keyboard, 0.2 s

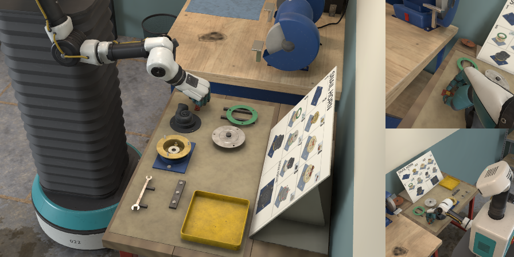R 20 993 1304, 7 94 33, 98 0 -21, 5, tips 15 31 124, 16 59 125, 6 43 73, -10 40 64, -21 39 58. Base. Camera 1010, 0 65 76, 100 0 0

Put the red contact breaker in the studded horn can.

> x5 middle -1 0 -1 ring 0 0 -1
